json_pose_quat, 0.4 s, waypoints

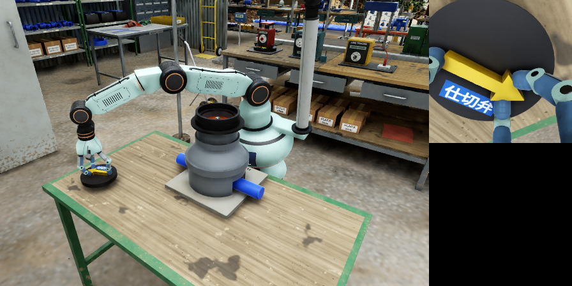R 562 -364 55, 0 -1 -100, 48 -88 1, 52, tips 0 -64 146, 16 12 147, -15 11 146. Base. Camera 1051 607 732, -70 -52 -49, -61 80 1
{"arm": {"position": [0.562, -0.364, 0.055], "rotation": [0.006, 0.969, 0.245, 0.001], "gripper": 0.052, "thumb": [0.000, -0.064, 0.146], "index": [0.016, 0.012, 0.147], "middle": [-0.015, 0.011, 0.146]}, "base": [0.000, 0.000, 0.000]}

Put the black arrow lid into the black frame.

{"arm": {"position": [0.507, -0.294, 0.172], "rotation": [0.000, 0.979, 0.202, 0.001], "gripper": 0.037, "thumb": [0.000, -0.026, 0.142], "index": [-0.016, -0.010, 0.121], "middle": [0.016, -0.010, 0.121]}}
